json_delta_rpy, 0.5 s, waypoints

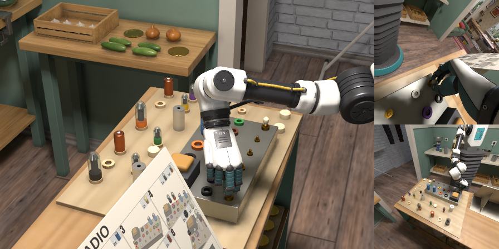R 496 -283 93, 0 0 -100, 1 100 0, 5, tips 14 36 125, 24 58 126, 6 56 125, -10 40 61, -21 40 55. Base. Camera 799 662 882, -18 -83 -53, -98 22 0

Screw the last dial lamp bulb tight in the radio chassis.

{"arm": {"position": {"x": -0.5, "y": 0.5, "z": -0.4}, "rotation": {"roll": -0.2, "pitch": -0.1, "yaw": -60.9}, "grip": 0.00, "thumb": {"thumb_x": 3.1, "thumb_y": 20.9, "thumb_z": -8.0}, "index": {"index_x": -2.8, "index_y": -11.3, "index_z": -3.9}, "middle": {"middle_x": 0.0, "middle_y": -6.9, "middle_z": -4.0}, "ring": {"ring_x": 0.0, "ring_y": 0.5, "ring_z": -3.2}, "little": {"little_x": -0.1, "little_y": 1.5, "little_z": -3.3}}, "base": {"forward": 0.1, "left": 0.0, "turn_left": 0.0}}
